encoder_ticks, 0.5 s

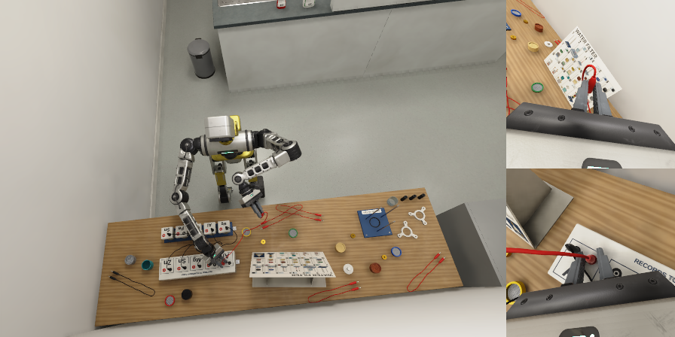R joints 74 18 -75 48 82 -51 -16, 689 -96 859, 47 40 -79, 65 -76 0, 23. L joints 136 25 -111 111 -114 95 -52, 510 149 1169, 80 42 -43, 58 -74 34, 11. Torso joints 359. Base. Camera 859 144 2467, -42 -1 -91, 10 99 -5
2895,2258,1200,2599,2977,1468,1872,23,3591,2327,782,3307,755,3133,1454,11,359,0,0,2048

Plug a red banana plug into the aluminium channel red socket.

2905,2280,1201,2638,2971,1452,1895,23,3591,2328,782,3308,756,3134,1454,0,359,0,0,2048
